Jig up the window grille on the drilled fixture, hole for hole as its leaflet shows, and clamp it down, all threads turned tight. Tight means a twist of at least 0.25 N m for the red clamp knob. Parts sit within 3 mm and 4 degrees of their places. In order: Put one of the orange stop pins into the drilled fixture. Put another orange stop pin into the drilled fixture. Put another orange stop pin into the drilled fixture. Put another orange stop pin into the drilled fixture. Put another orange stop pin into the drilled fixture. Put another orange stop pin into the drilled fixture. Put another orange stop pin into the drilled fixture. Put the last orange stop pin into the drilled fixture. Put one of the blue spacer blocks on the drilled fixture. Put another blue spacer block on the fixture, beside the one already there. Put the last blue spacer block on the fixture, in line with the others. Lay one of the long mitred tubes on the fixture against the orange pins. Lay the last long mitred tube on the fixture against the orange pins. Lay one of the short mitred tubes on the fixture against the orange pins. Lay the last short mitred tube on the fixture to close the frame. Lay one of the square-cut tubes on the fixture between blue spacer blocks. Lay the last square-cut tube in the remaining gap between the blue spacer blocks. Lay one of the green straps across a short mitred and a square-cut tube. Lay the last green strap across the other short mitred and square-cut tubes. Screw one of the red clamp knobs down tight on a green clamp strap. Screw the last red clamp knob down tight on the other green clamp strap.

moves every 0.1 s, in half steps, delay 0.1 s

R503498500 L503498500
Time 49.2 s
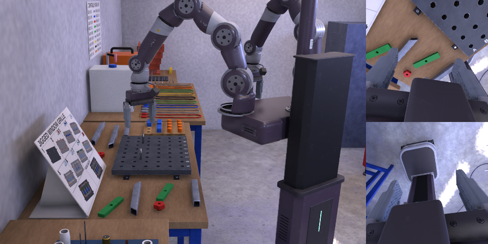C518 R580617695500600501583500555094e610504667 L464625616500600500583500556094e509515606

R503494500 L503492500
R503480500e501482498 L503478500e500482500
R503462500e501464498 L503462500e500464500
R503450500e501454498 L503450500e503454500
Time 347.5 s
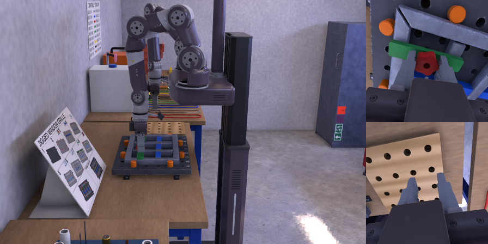C518 R467654790500600500496499600035e467527790 L461664651500600500496500600038e462537651

L498500499500610500500
L498500499500612500500
Re499500502 L497498500500600500500e507500500
L499498502500574500500
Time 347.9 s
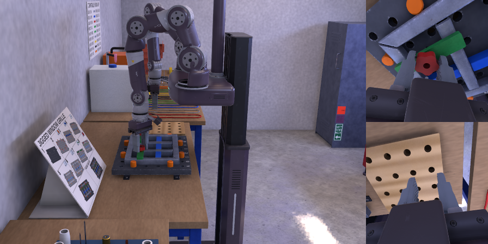C518 R466654790500600501496499600035e468527790 L461664651500600500571500570038e462537651

L499498502500558500500
L499498502500554500500
L499498502500546500500
L499498502500532500500
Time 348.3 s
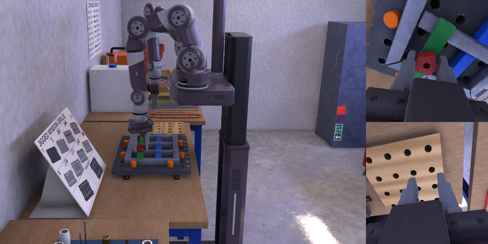C518 R466654790500600501496499600035e467527790 L461664651500600500597500525038e463537651

L499498502500522500500
L501498498500494500500
hold
hold
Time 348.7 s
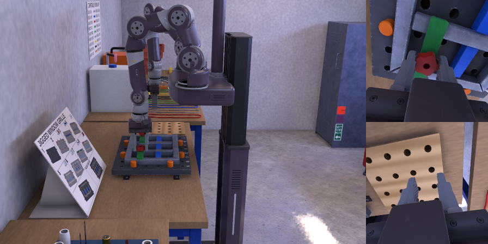C518 R466654790500600501496499600035e467527790 L461664651500600500598500519038e463537651

hold
hold
L501498498500508500500
L501498498500516500500
L501498498500514500500
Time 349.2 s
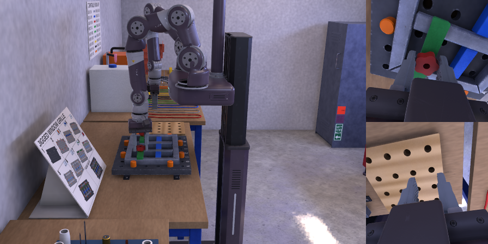C518 R466654790500600501496499600035e467527790 L461664651500600500598500518038e463537651

hold
hold
L501498498502502501512
hold
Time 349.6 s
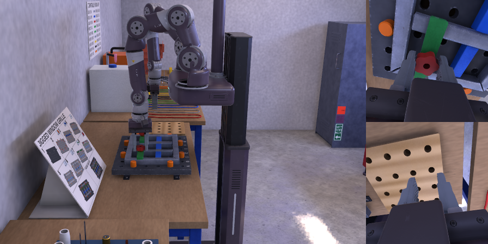C518 R466654790500600501496499600035e467527790 L461664651500600499599500513038e463537651

L502500497500502500500
L504500498
L503496500500502500540
L502484497
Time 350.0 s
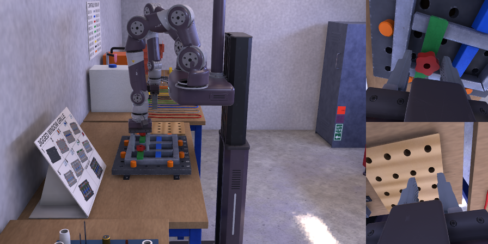C518 R466654790500600501496499600035e467527790 L461664651500600500599500512064e463536651

L503470492500498500500
Re501500498 L507448478500494500500e507450480
Re502500497 L512432460500492500500e506434465
Re502500497 L518436439500488500500e512436444
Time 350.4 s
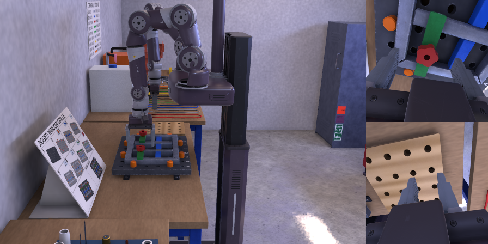C518 R466654790500600500496500600035e467527790 L461657649500600500599500514090e465530649

L521446421500482500500
L524460411500478500500
L526470405500478500500
Re501500498 L527480403498478499500e525480416
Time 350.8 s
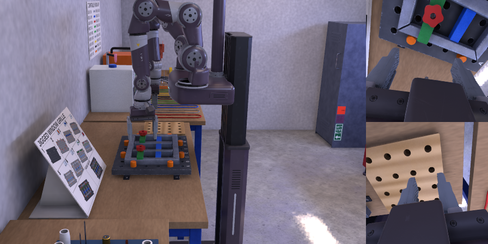C518 R466654790500600500496500600035e468527790 L465645634499600500597501525090e470518634

L526484400498476499500e534486421
Re501500498 L525490399498476499500e536492425
L526494405498478499500
L520496413498480499500
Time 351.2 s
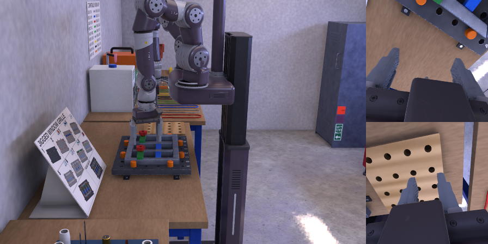C518 R466654790500600500496500600035e468527790 L471642613499600501591500541090e475515616

L515496426500484500500
L509494447500488500500
L506494465
L501496481499496502500
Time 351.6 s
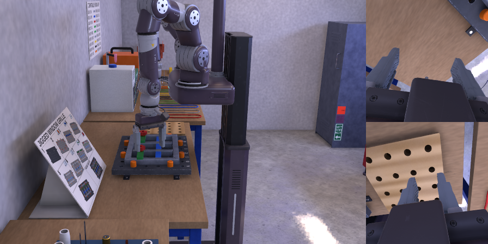C518 R466654789500600501496499600035e468527789 L475642599500600501586500552090e478515602

hold
hold
hold
hold
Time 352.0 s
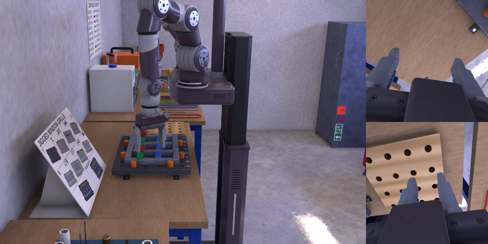C518 R466654789500600501496499600035e468527789 L475642596499600500585500553090e479515601

hold
hold
hold
hold
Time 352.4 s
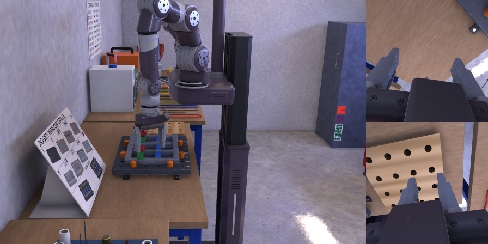C518 R466654789500600501496499600035e468527789 L475642596499600500585500553090e479515601

hold
hold
hold
hold
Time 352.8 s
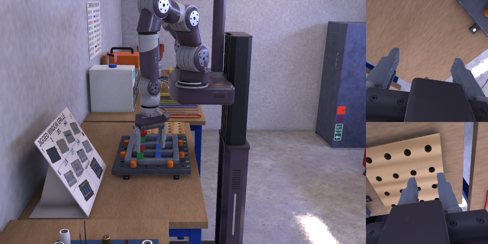C518 R466654789500600501496499600035e468527789 L475642596499600500585500553090e479515601

done
